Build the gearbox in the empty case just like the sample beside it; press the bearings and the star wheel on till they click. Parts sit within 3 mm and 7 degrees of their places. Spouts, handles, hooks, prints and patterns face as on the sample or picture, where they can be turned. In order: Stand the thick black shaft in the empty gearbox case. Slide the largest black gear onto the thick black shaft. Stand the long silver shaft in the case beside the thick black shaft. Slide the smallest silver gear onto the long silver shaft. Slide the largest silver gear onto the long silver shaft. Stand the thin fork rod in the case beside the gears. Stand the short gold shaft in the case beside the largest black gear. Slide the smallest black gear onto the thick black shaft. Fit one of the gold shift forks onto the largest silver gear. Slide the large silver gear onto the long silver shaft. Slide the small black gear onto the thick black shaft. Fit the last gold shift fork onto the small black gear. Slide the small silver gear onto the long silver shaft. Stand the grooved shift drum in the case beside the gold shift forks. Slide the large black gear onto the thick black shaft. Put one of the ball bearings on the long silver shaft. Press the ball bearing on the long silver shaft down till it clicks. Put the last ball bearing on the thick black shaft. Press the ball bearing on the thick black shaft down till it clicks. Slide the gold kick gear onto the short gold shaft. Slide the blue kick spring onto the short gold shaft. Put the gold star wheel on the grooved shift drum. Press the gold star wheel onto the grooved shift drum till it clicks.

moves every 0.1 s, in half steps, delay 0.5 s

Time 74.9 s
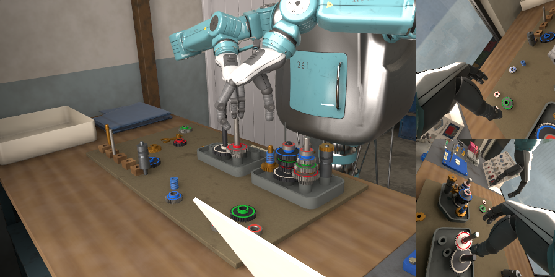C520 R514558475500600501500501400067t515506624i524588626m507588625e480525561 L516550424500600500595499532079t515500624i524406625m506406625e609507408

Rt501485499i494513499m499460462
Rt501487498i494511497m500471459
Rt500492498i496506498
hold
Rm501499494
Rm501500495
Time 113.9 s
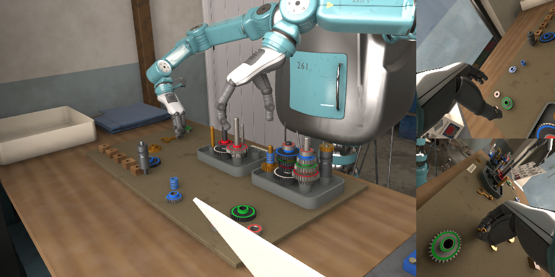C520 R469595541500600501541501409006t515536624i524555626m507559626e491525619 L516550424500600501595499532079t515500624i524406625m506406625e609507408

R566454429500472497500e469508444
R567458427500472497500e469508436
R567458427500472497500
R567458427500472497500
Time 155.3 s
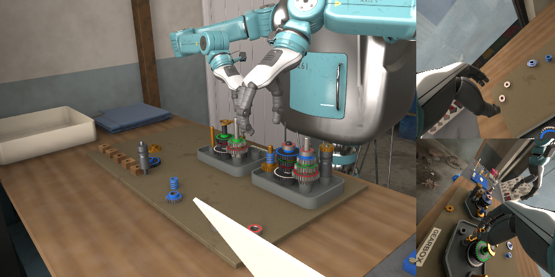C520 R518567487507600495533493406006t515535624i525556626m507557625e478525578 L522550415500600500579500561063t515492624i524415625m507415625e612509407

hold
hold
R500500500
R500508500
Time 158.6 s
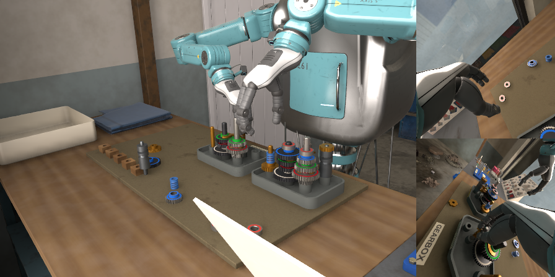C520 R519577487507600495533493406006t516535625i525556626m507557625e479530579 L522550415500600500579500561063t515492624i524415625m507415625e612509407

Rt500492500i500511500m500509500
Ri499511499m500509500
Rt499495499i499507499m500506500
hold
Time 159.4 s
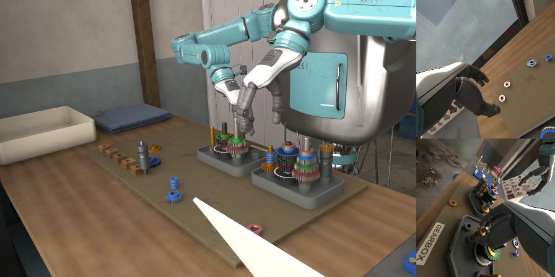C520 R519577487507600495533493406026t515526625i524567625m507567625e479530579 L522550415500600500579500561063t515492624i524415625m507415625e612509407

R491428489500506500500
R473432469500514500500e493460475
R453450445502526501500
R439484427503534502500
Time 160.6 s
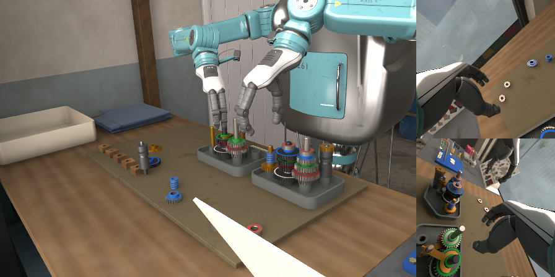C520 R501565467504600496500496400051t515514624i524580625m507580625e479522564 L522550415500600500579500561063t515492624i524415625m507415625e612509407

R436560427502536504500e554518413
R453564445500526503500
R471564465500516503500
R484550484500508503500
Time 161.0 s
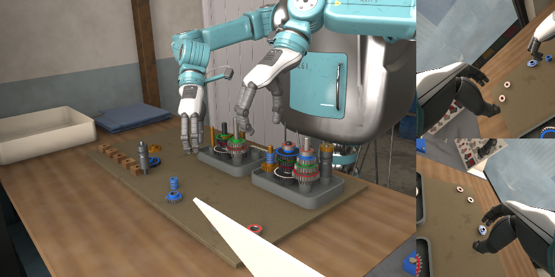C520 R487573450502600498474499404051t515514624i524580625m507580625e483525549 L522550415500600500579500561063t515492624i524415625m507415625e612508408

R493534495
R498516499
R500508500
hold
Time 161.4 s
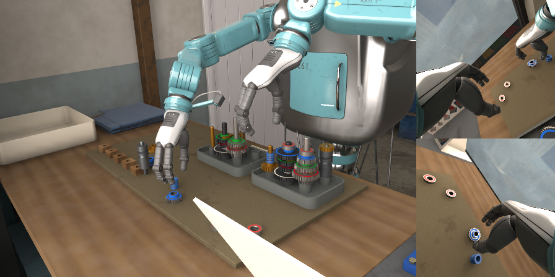C520 R475587436501600500452501412051t515514624i524580625m507580625e496529530 L522550415500600500579500561063t515492624i524415625m507415625e612509407

hold
hold
R497516500500502500500t500506500i500495500m500495500
R497530500
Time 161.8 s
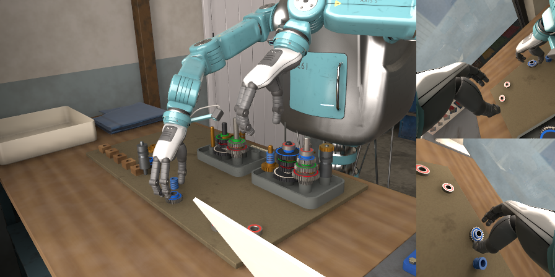C520 R474591436500600500451500413051t515514624i524580625m507580625e498531528 L522550415500600500579500561063t515492624i524415625m507415625e612509407

R498532499m500495500
R500522500t500504500i500496500m500495500
Rt500503500i500496500m500495500
R500504500t500503500i500496500m500495500
Rt500503500i500496500m500495500
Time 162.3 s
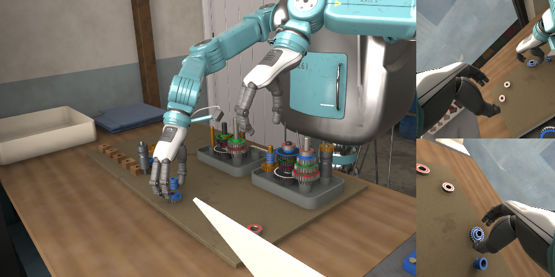C520 R474592436500600500451500413050t515515624i524579625m507579625e498532528 L522550415500600500579500561063t515492624i524415625m507415625e612509407

Rt500504500i500496500m500495500
Ri500496500m500495500
R500502500t500505500i500496500m500495500
Rt500499500i500501500m499494500
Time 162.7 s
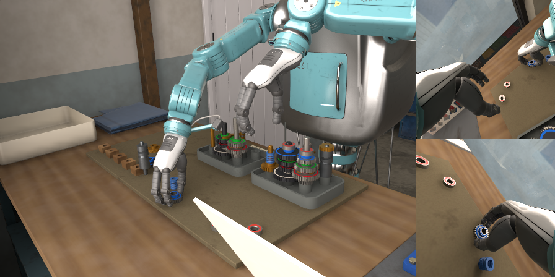C520 R474597436500600500451500413038t515520624i524573625m507573625e500534527 L522550415500600500579500561063t515492624i524415625m507415625e612509407

Rt500503500i499499500m499498499
Rt501509498i499497499m499496498
R500504503t501515497i499494499m500495498
Rm500494498
Rt501514497i499494499
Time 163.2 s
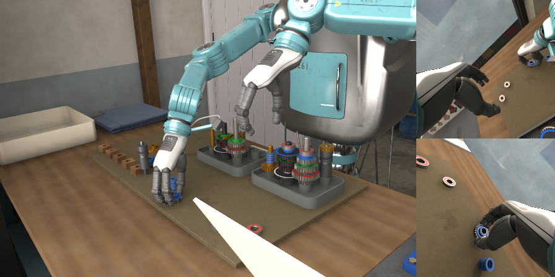C520 R474597435500600500451500413032t515522624i524569625m507569626e500534527 L522550415500600500579500561063t515492624i524415625m507415625e612509407

Ri499493499m500493498
R500494500
R500480500m500494498
R505456506500498500500t500512498i500494499
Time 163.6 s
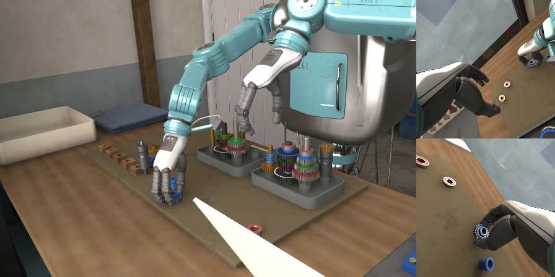C520 R474597436500600500451500413031t515522624i524568625m506568625e500534527 L522550415500600500579500561063t515492624i524415625m507415625e612509408

R517434517500492500500t500510499i500496499m500496499
R534424534500482500500t500510498i499495499e446466555
R552424552500474500500t501512497i499495498m500495498e443466570
R564432565500468500500t501513497i499494498m500494498e447470575
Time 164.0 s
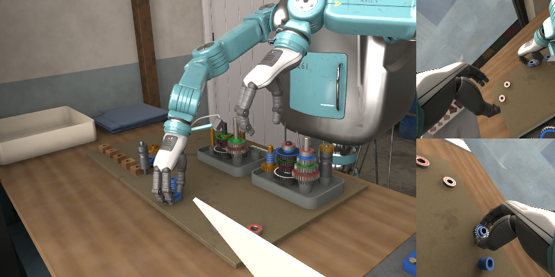C520 R474596436500600500451500413030t515523624i524568626m506568625e500534527 L522550415500600500579500561063t515492624i524415625m507415625e612509407

R572436571500464500500t501514497i499493498
R575442573501462498500
R577442572501462498500
R575442571501462498500
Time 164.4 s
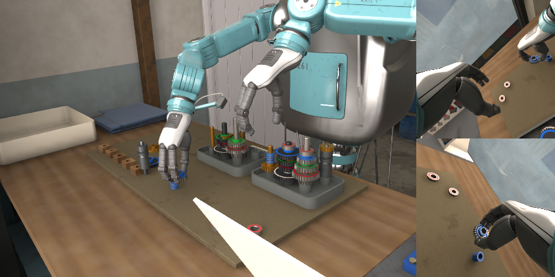C520 R479583440500600500458500409030t515523625i524568626m507568626e493529533 L522550415500600500579500561063t515492624i524415625m507415625e612509407

R575444573501462498500e481470550
R570450570501464498500
R565460564501466498500
R550478548501474498500
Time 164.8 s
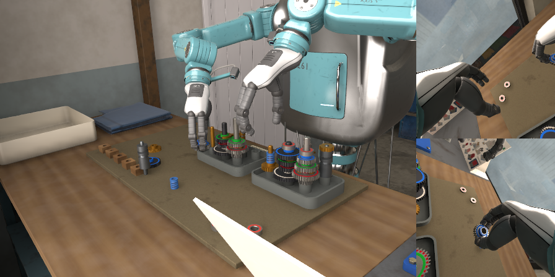C520 R493570455499600499482499402030t515523624i524568625m507568625e483524549 L522550415500600500579500561063t515492624i524415625m507415625e612509407

R529500528503484500500
R513510512
R505510503501496498500
hold
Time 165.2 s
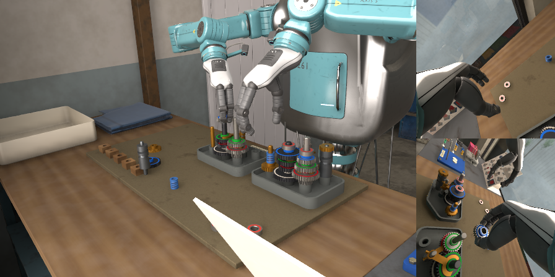C520 R508559469499600499507499400030t515523624i524568625m507568625e479519560 L522550415500600500579500561063t515492624i524415625m507415625e612508408

hold
R500500500
hold
hold
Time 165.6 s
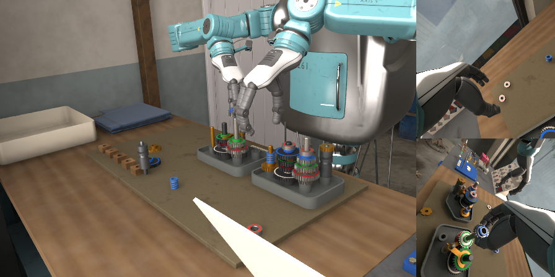C520 R514559475500600500517500401030t515523624i524568625m507568625e478519563 L522550415500600500579500561063t515492624i524415625m507415625e612508408

hold
R502502501
R503504502
R502508504
R500510503
R500512500
R501510498
R500506500
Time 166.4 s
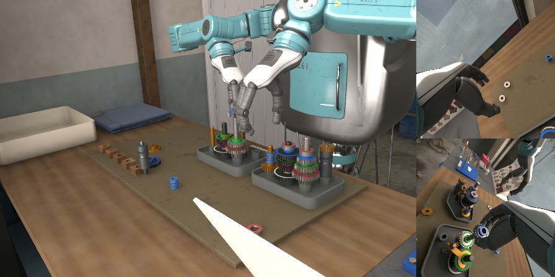C520 R514560475500600500518500402030t515523624i524568625m507568625e478519564 L522550415500600500579500561063t515492624i524415625m507415625e612508408

R500502500
hold
hold
R500512500
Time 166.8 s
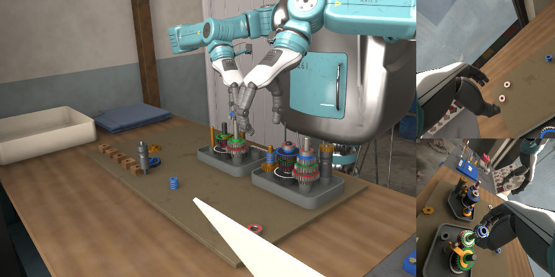C520 R514562475500600500518500402030t515523624i524568625m507568625e478521564 L522550415500600500579500561063t515492624i524415625m507415625e612508408

R500526500
R500540500
R500546500
R500542500
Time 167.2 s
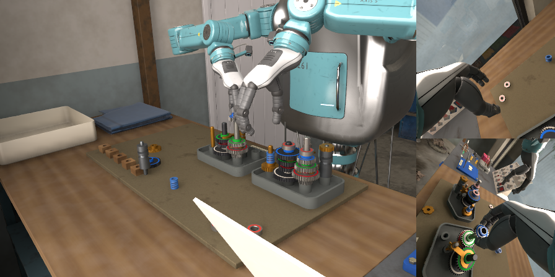C520 R514562475500600500518500402030t515523624i524568625m507568625e478521564 L522550415500600500579500561063t515492624i524415625m507415625e612508408

R500536500
R500524500
R500512500
R500504500
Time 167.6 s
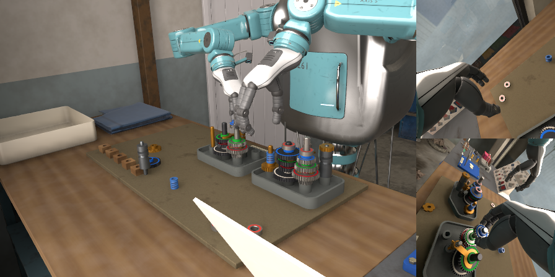C520 R514568475500600500518500402030t515523624i524568625m507568625e479524564 L522550415500600500579500561063t515492624i524415625m507415625e612508408

hold
hold
Rt501507499i500497499m500497499
R500498500t500499500i500499500m500499500
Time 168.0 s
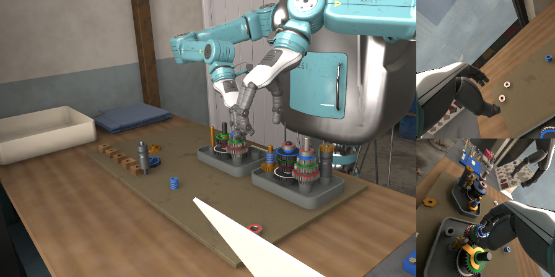C520 R514575475500600500518500402030t515523624i524568625m507568625e480528565 L522550415500600500579500561063t515492624i524415625m507415625e612508408

Ri500501500m500501500
Rt500499500i500502500m500502500
Rt500499500i500503500m500503500
Rt500498500i500503500m500503500
Rt500493500i500508500m500508500
Rt500495500
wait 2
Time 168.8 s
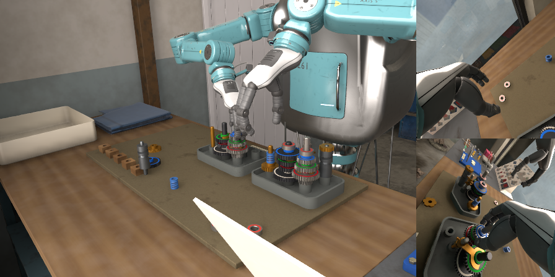C520 R514575475500600500518500402034t515521624i524570625m507570626e480528565 L522550415500600500579500561063t515492624i524415625m507415625e612508408

R500486500t501500500i500499500m499500500e496486499
R497470500i500499500
R486450500
R471440499500498500500
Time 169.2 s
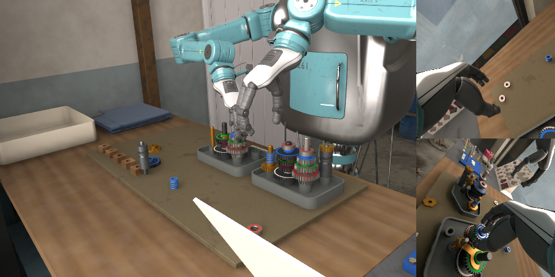C520 R514575475500600500518500402045t514516625i524577625m507577626e480528565 L522550415500600500579500561063t515492624i524415625m507415625e612508408

R440448499500496500500
R411464498500494500500
R395482496500492500500
R393494495500490500500
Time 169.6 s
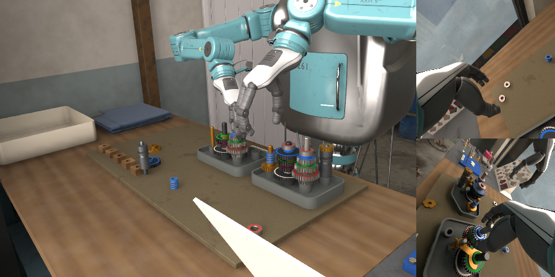C520 R514572475500600500518500402047t515516624i524578625m506578626e479526565 L522550415500600500579500561063t515492624i524415625m507415625e612509407

R393500495500490500500
R392500497500492500500
R392502497500492503500
R395504496500492503500e504492466
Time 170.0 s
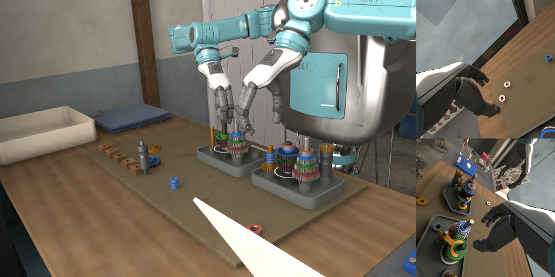C520 R500561475500600500521500402047t515516624i524577625m506578626e478520568 L522550415500600500579500561063t515492624i524415625m507415625e612509407

R395510496500492503500
R397518496499492502500
R421536497500494500500
R450546498502496501500
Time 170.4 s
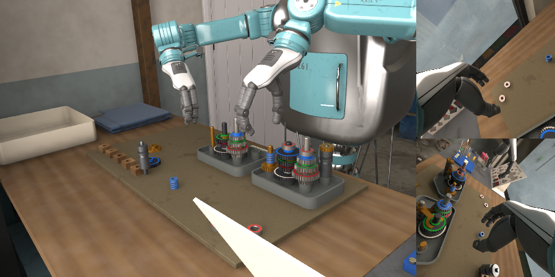C520 R480561474501600500527500404047t515516624i524577625m506578626e478521567 L522550415500600500579500561063t515492624i524415625m507415625e612509407

R476540500500498503500
R490526500
R496514502
hold
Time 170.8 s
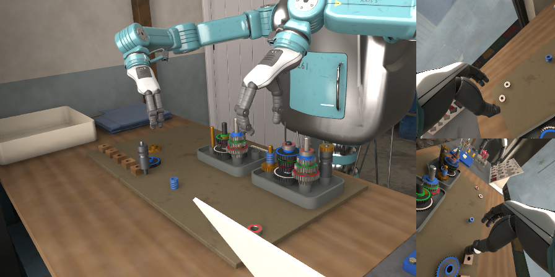C520 R457564473501600500533499406047t515516624i524577625m506578626e481521555 L522550415500600500579500561063t515492624i524415625m507415625e612509408

hold
hold
hold
R500520497t500505500i500495500m500494500
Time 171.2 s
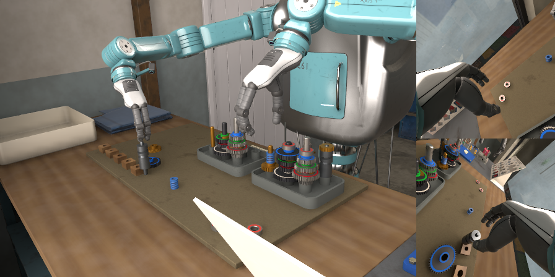C520 R452571473501600500535500406047t515516624i524577625m506578626e482523552 L522550415500600500579500561063t515492624i524415625m507415625e612509408

R500538497
R500540497t500505500i500495500m500494500
R498528499t500504500i500495500m500494500
R500514500t500504500i500495500m501494500
Rt500504500i500495500m501494500
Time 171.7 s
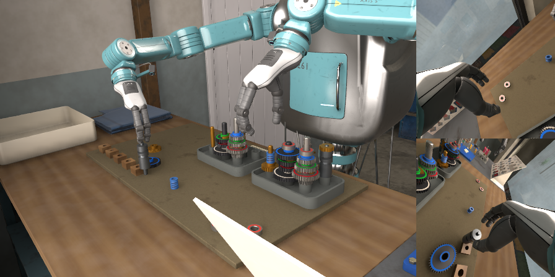C520 R452571473500600500535500406047t515516624i524577625m506578626e482524551 L522550415500600500579500561063t515492624i524415625m507415625e612509408

Rt500505500i500495500m500494500
Rt500505500i500495500m500494500
Rt500505500i500495500m500494500
Rt499500500i500495500m500499499
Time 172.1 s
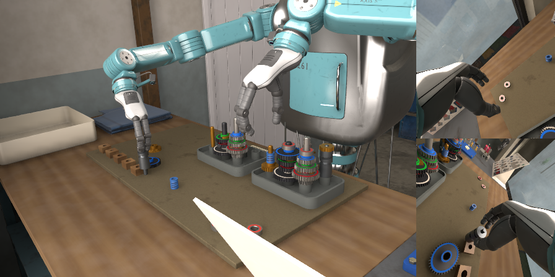C520 R452578473500600500535500406035t515521625i524571625m506571626e483526550 L522550415500600500579500561063t515492624i524415625m507415625e612509407

Rt500504499i499499500m500497499
Rt500510498i499498499m499495498
Rt501515496i499497498m499493497
Rt501511497m500494497
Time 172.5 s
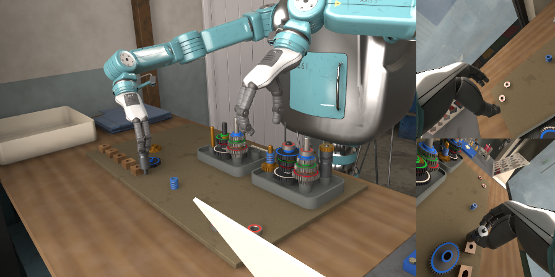C520 R452579473500600500535500406024t516525625i524565625m506564626e483527550 L522550415500600500579500561063t515492624i524415625m507415625e612509407

Rt501511498i499495499m500493498
Rm500493498
Rt500511498
hold
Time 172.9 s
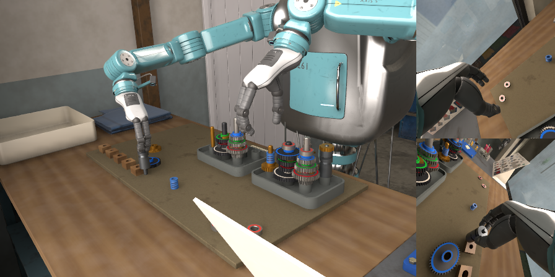C520 R452579473500600500535500406023t515525625i524564626m507563626e483527550 L522550415500600500579500561063t515492624i524415625m507415625e612509407

hold
R500486500
R500468500
R504438498
R513416499499502502500t500513497i499494499m500492497e485460521 L502500501
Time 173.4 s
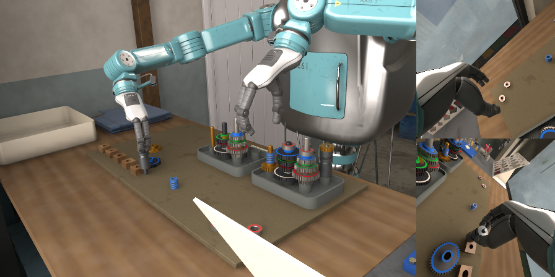C520 R452579473500600500535500406022t516526625i524563626m506563626e483527550 L522550415500600500579500561063t515492624i524415625m507415625e612509407

R535408503500506500500t501515496i499494498e481458543
R560414509500512500500i499493498
R585432512500516500500t501515496
R598446514500520500500m499491496
R607460512501520498500i499494498
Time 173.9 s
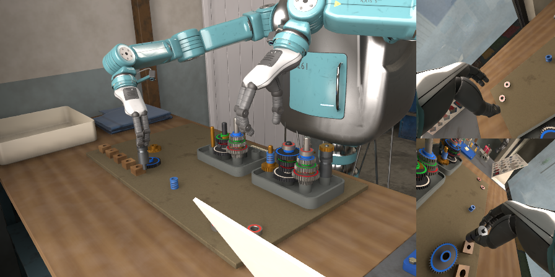C520 R452571473500600500534500406022t515526625i524564626m506563626e481522553 L522550415500600500579500561063t515492624i524415625m507415625e612509408

R610464512500522497500
R611466513500522497500e497472525
R610466515500522497500e499468512
R610464515500520497500e500470500
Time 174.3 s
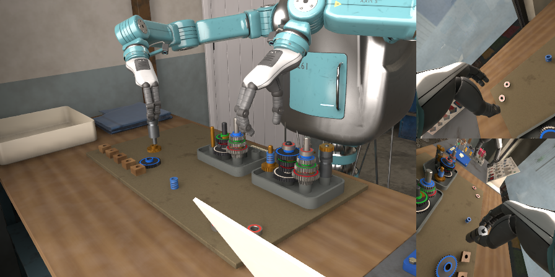C520 R463556474499600500527500404021t515527625i524563626m507563626e478517562 L522550415500600500579500561063t515492624i524415625m507415625e612509407

R611466513501522498500e500472486
R610468512500522500500e504468471
R610476512500522500500e506468460
R604502513500520497500e508482454
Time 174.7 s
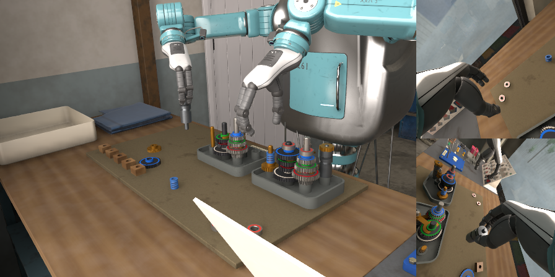C520 R485549477499600500512500401021t515527625i524563625m506563626e477513571 L522550415500600500579500561063t515492624i524415625m507415625e612509407

R592534512500518497500
R560570509501514498500
R529594504
R510598503
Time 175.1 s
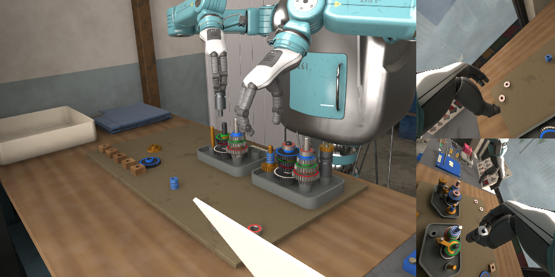C520 R507542479499600500497500400021t515527625i524563625m506563626e477506568 L522550415500600500579500561063t515492624i524415625m507415625e612509407

R504584501
R500560500e502534504
R500536500e500518503
R499516502e500508503
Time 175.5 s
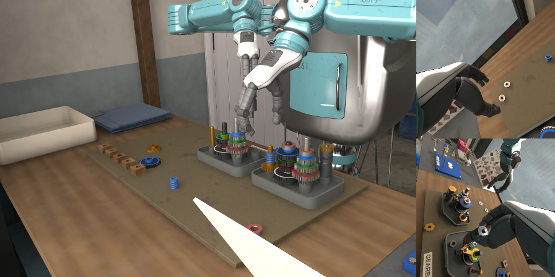C520 R526548482499600500484500401021t515527625i524563625m506563626e479507559 L523550415500600500579500561063t515492624i524415625m507415625e612509408

R500508500e500504500
hold
hold
hold
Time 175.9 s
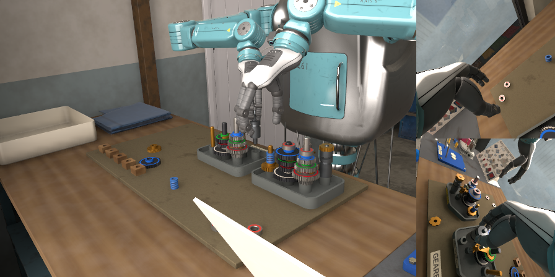C520 R527567482500600500483500401021t515527625i524563625m506563626e479518559 L522550415500600500579500561063t515492624i524415625m507415625e612508408

hold
hold
R500498500500498500500
R500498500498492499500
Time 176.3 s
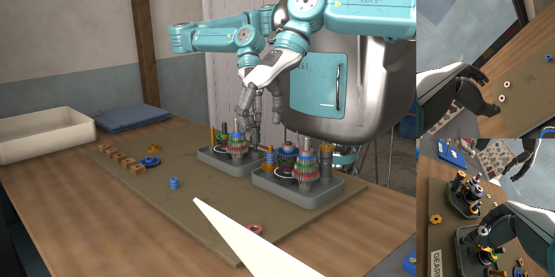C520 R527569482500600500483500401021t515527625i524563625m506563626e479519559 L522550415500600500579500561063t515492624i524415625m507415625e612509407

R502500501497492500500
R500504503
R502506501500498500500
R500506500t500515496m500492497
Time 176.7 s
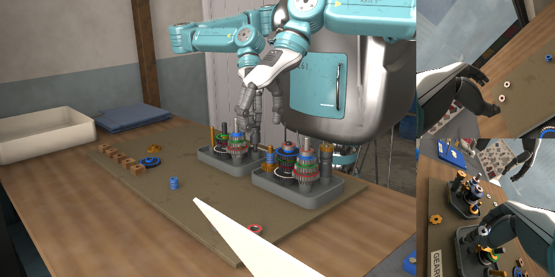C520 R527569482500600500483500401021t515527625i524563625m506563626e479519559 L522550415500600500579500561063t515492624i524415625m507415625e612509408

R500506500
R500506500
R500508500
R500508500
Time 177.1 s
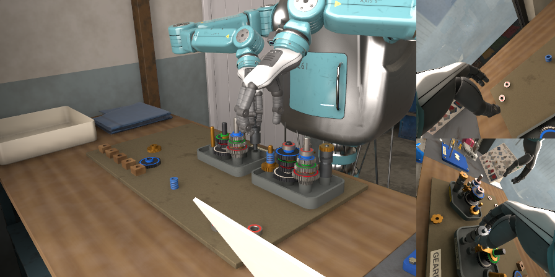C520 R527569482500600499487499401021t515527625i524563625m506563626e479520560 L522550415500600500579500561063t515492624i524415625m507415625e612509408

R500508500
R500510500
R500510500
R500510500
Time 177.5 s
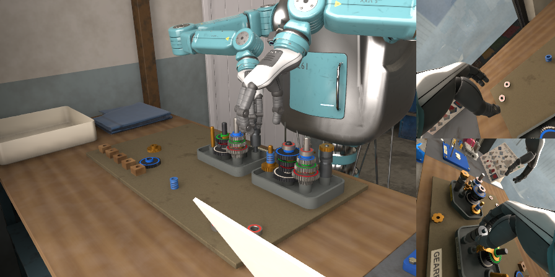C520 R527571482500600499488499401021t515527625i524563625m506563626e479521560 L522550415500600500579500561063t515492624i524415625m507415625e612509408

R500508500
hold
hold
hold
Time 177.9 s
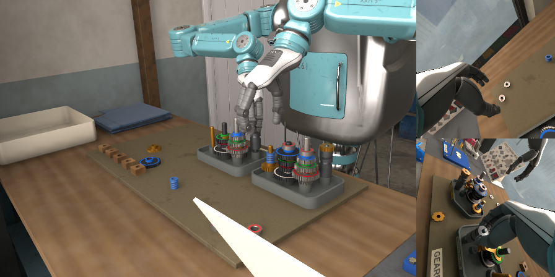C520 R527573482500600499488499401021t515527625i524563625m506563626e479522560 L522550415500600500579500561063t515492624i524415625m507415625e612509408

Rt500510498i499496499m500495498
Rt500502500i500499500m500499500
R500496500t500499500i500501500m500501500
Rt500499500i500502500m500501500
